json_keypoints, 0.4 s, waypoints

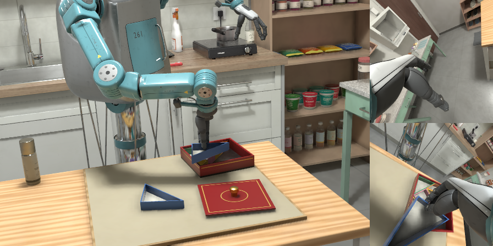R 442 -210 94, 6 -14 -99, -42 89 -16, 0, tips 15 39 124, 24 52 125, 7 53 125. L 335 447 323, 0 0 -100, -100 0 0, 96, tips 15 12 123, 21 -106 124, 4 -106 125. Base. Camera 1122 -1495 641, -48 82 -31, 87 48 -6
{"right": {"points": [434.7, -192.6, 212.1, 446.6, -218.8, 95.2, 438.1, -200.9, 92.1], "thumb": [15.3, 39.4, 124.0], "index": [24.1, 51.8, 125.5], "middle": [6.8, 52.8, 124.7]}, "left": {"points": [335.5, 446.8, 443.2, 277.4, 446.9, 323.3, 393.4, 446.8, 323.2], "thumb": [15.1, 12.0, 123.1], "index": [21.2, -105.6, 124.2], "middle": [4.1, -106.2, 125.3]}, "base": [0.0, 0.0, 0.000]}

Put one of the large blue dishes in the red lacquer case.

{"right": {"points": [484.9, -139.7, 207.1, 487.5, -168.0, 90.1, 485.4, -148.3, 87.0], "thumb": [17.5, 56.0, 117.5], "index": [21.6, 43.1, 121.8], "middle": [5.5, 46.4, 121.1]}, "left": {"points": [335.6, 446.9, 443.5, 277.5, 446.9, 323.6, 393.5, 446.8, 323.4]}, "base": [-0.1, -0.1, 0.000]}
